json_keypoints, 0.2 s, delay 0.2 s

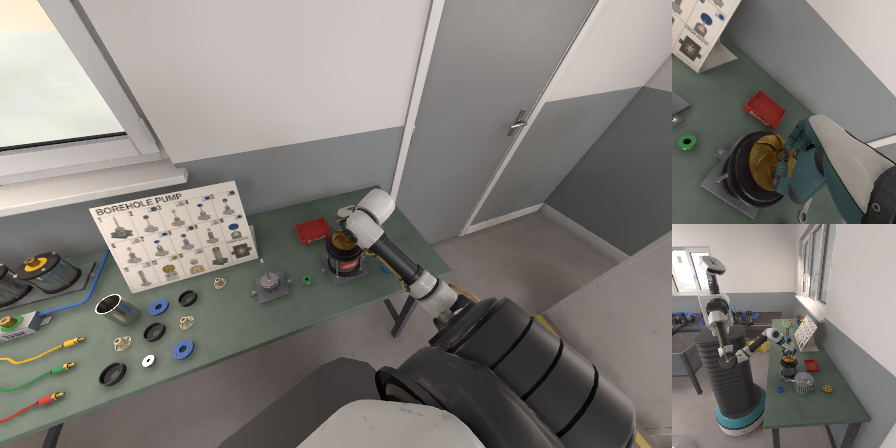R 441 -360 170, 1 1 -100, 99 -16 0, 9, tips 17 30 106, 18 64 108, 6 43 73, -9 40 65, -21 40 59. Base. Head -35 45. Camera 60 -52 716, 57 -40 -71, -57 -82 0
{"arm": {"points": [440.3, -361.5, 289.8, 426.7, -357.6, 169.7, 455.4, -362.3, 169.8], "thumb": [16.9, 29.8, 105.9], "index": [17.6, 64.4, 107.6], "middle": [6.2, 43.3, 73.0], "ring": [-9.3, 39.7, 64.6], "little": [-21.3, 39.5, 58.6]}, "base": [0.0, 0.0, 0.000], "head": [-0.611, 0.786]}

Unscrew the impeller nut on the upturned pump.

{"arm": {"points": [438.7, -358.4, 289.9, 433.1, -348.8, 170.0, 444.9, -367.0, 169.9], "thumb": [17.1, 34.6, 105.9], "index": [17.6, 59.5, 107.6], "middle": [6.2, 43.2, 74.2], "ring": [-9.8, 39.8, 65.2], "little": [-21.1, 39.5, 59.0]}}
